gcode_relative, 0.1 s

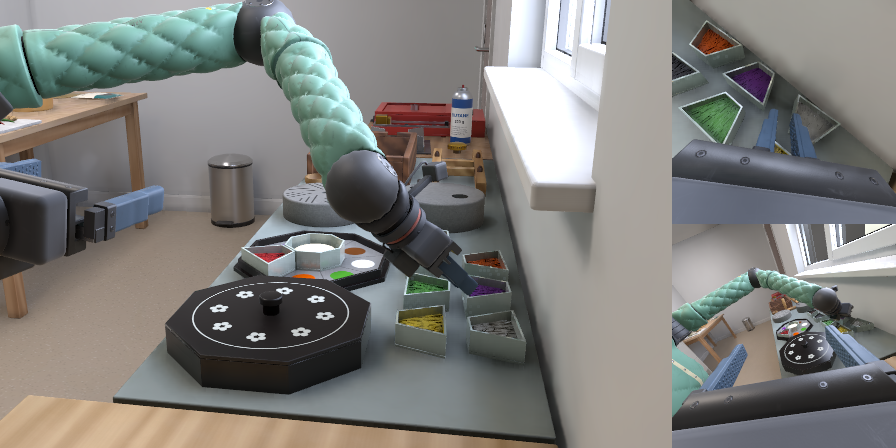R 613 -246 292, 14 99 -7, 98 -15 -12, 110. L 929 126 78, 61 38 -70, 52 -85 -1, 18. Camera 914 -762 437, -17 94 -30, 98 17 0

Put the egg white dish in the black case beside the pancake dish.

T2 G91 G1 X7.4 Y-3.4 Z-3.1 A0.1 B-0.1 C-0.9 S18.4
